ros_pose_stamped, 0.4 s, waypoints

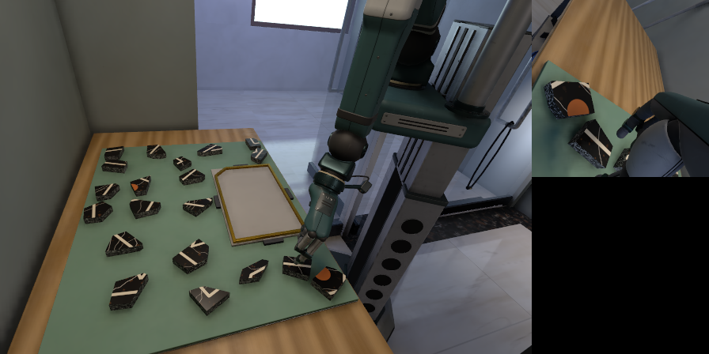R 237 444 68, 31 1 -95, -1 100 0, 35, tips 16 12 125, 16 80 125, 6 44 73. Base. Camera 261 866 515, 13 -82 -56, -97 -23 11
pose: {position: {x: 0.2366, y: 0.4435, z: 0.0678}, orientation: {x: -0.006, y: 0.988, z: 0.002, w: 0.156}}
gripper: {position: 0.0353}
thumb: {thumb_x: 0.0157, thumb_y: 0.0116, thumb_z: 0.1245}
index: {index_x: 0.0156, index_y: 0.0800, index_z: 0.1254}
middle: {middle_x: 0.0061, middle_y: 0.0437, middle_z: 0.0733}
base: {forward: 0.0000, left: 0.0000, turn_left: 0.000}

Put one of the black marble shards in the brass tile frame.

pose: {position: {x: 0.2307, y: 0.4606, z: 0.0524}, orientation: {x: -0.026, y: 0.986, z: 0.004, w: 0.162}}
gripper: {position: 0.0360}
thumb: {thumb_x: 0.0148, thumb_y: 0.0117, thumb_z: 0.1245}
index: {index_x: 0.0147, index_y: 0.0818, index_z: 0.1254}
middle: {middle_x: 0.0061, middle_y: 0.0437, middle_z: 0.0732}
